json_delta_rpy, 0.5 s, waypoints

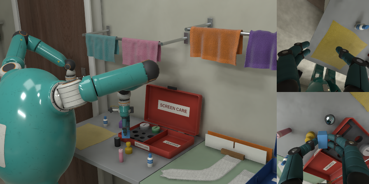R 400 -154 97, 0 1 -100, 78 63 0, 21, tips 0 -20 145, 12 19 146, -12 18 147. L 404 271 154, 1 0 -100, 45 -89 0, 70, tips 0 44 146, 12 -43 147, -12 -43 147. Base. Camera -788 -1342 846, 70 64 -31, 67 -74 -4

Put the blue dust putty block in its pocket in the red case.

{"right": {"position": {"x": 47.4, "y": -27.1, "z": 0.9}, "rotation": {"roll": -0.1, "pitch": -0.3, "yaw": -24.4}, "grip": 0.05, "thumb": {"thumb_x": 0.0, "thumb_y": 10.2, "thumb_z": -3.9}, "index": {"index_x": 0.0, "index_y": -7.0, "index_z": -2.1}, "middle": {"middle_x": 0.0, "middle_y": -9.0, "middle_z": -2.7}}, "left": {"position": {"x": 0.2, "y": 0.0, "z": 0.0}, "thumb": {"thumb_x": 0.0, "thumb_y": 0.3, "thumb_z": 0.0}}}
